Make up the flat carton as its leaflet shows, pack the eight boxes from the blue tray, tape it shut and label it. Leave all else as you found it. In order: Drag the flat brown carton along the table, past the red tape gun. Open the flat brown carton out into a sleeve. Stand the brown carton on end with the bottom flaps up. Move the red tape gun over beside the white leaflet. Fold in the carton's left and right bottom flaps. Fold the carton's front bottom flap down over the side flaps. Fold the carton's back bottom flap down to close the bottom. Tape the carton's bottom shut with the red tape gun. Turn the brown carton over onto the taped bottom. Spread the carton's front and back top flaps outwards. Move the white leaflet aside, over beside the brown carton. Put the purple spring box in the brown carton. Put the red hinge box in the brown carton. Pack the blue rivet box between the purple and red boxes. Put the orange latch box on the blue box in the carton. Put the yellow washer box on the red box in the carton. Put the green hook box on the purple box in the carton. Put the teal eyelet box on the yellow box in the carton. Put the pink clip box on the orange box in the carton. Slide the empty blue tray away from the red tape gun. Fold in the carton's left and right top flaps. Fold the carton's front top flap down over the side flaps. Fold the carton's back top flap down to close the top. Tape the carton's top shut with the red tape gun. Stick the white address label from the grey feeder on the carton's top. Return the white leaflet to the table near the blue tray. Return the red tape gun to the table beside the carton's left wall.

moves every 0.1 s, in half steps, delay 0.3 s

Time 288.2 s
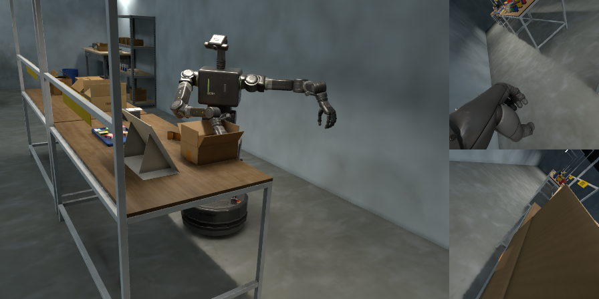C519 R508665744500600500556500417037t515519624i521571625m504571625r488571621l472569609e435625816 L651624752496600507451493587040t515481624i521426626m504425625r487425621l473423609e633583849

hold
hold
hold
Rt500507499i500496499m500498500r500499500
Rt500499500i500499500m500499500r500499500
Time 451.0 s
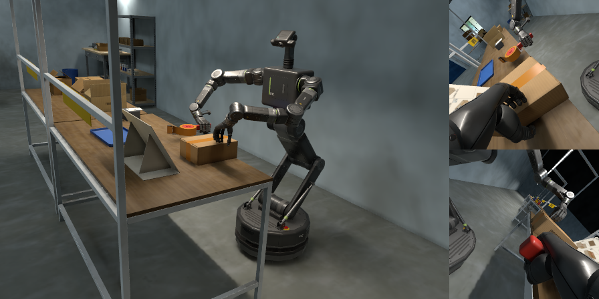C519 R480672828513594468550466421000t515558598i520534573m504533573r491528572l480529586e498583901 L508644714498600501555502417052t515487625i521420626m504419625r487419622l473417610e594601703

R501534498 Lm500500501
R501516498
hold
hold
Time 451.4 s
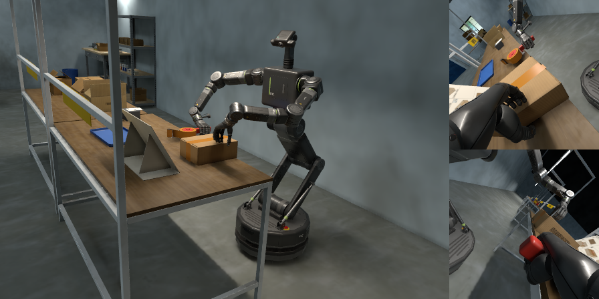C519 R481678827515593465549463421000t515558598i520534573m504533573r491528572l480529586e497588898 L508644715498600501555502417052t515487625i521420625m504419625r487419622l473417610e594601703

hold
hold
hold
R500498500500500500500t503518479i500501502m501500497
Rt495510498i501509522m501506511r500502500l501501501
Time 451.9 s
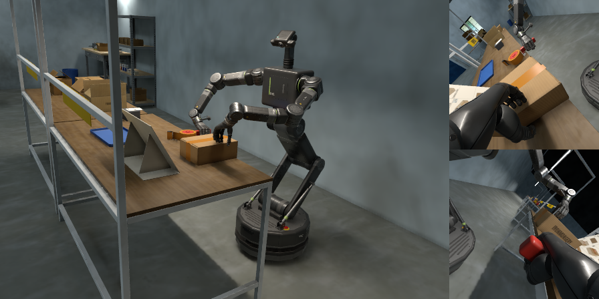C519 R481681827514593465549463421000t515558598i520534573m504533573r491528572l480529586e496589897 L508644715498600501555502417052t515487625i521420625m504420625r487419622l473417610e594601703

Rt491471526i504547545m500528536r498515526l498512512 Lm499499501
Rt494424520i503583539m499567544r495552544l494545523
Rt504412500i502587517m499591530r493591531l491577509
Rt508437487i498554490m499571502r498587506l493577488
Rt506468483i498521490m500535491l495551476 Li501499501
